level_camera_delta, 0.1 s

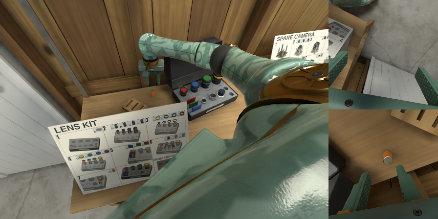R -55 528 539, 1 100 5, -100 1 -3, 42. L -414 317 -13, 0 100 -1, -91 -1 -42, 110. Base. Head -42 55. Camera 1444, 0 82 57, 100 0 0

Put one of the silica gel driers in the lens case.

R492525500495494501500 L500500500500500500500 B500500500 E501500
